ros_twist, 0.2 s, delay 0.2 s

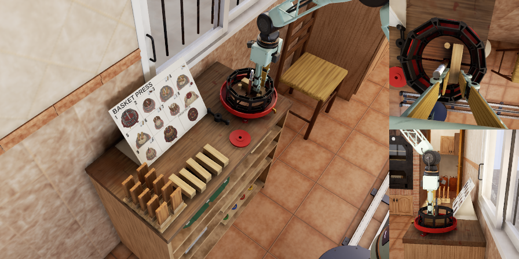R 878 -236 971, 0 0 -100, 0 -100 0, 29. Camera 375 819 2051, 41 -47 -78, -77 -64 -1

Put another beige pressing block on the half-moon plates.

twist: {linear: {x: 0.000, y: 0.000, z: 0.044}, angular: {x: 0.00, y: 0.00, z: 0.00}}
gripper: {position: 0.044}
